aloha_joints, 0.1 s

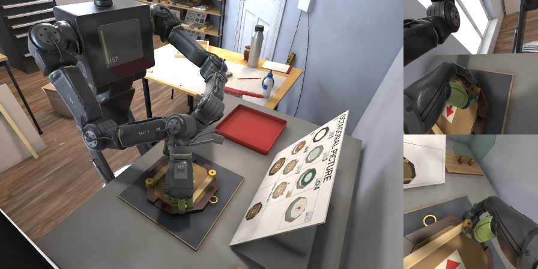R joints 41 3 -24 79 -16 -100 62, 597 -180 52, 0 1 -100, 68 -73 -1, 15, tips 16 31 124, 24 62 125, 5 61 125, -10 41 58, -21 40 53. L joints 64 8 -70 70 95 -83 -73, 436 -59 52, 0 0 -100, 61 80 0, 16, tips 16 -30 124, 25 -61 125, 5 -61 125, -10 -40 59, -21 -40 54. Torso joints 462. Base. Camera 876 -457 632, -50 59 -64, 75 67 4
[1.112, 0.145, -1.221, 1.216, 1.657, -1.445, -1.268, 0.16, 0.016, -0.030, 0.124, 0.025, -0.061, 0.125, 0.005, -0.061, 0.125, -0.010, -0.040, 0.059, -0.021, -0.040, 0.054, 0.717, 0.048, -0.419, 1.372, -0.277, -1.744, 1.076, 0.16, 0.016, 0.031, 0.124, 0.024, 0.062, 0.125, 0.005, 0.061, 0.125, -0.010, 0.041, 0.058, -0.021, 0.040, 0.053, 0.462, 0.000, 0.000, 0.000]

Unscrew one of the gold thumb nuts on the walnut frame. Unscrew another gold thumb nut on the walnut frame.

[1.101, 0.167, -1.216, 1.254, 1.638, -1.408, -1.195, 0.01, 0.017, -0.053, 0.116, 0.022, -0.049, 0.121, 0.005, -0.050, 0.120, -0.010, -0.041, 0.057, -0.021, -0.041, 0.052, 0.707, 0.064, -0.422, 1.394, -0.246, -1.721, 1.028, 0.00, 0.017, 0.057, 0.114, 0.021, 0.047, 0.120, 0.005, 0.049, 0.119, -0.010, 0.041, 0.057, -0.021, 0.041, 0.052, 0.462, 0.000, 0.000, 0.000]
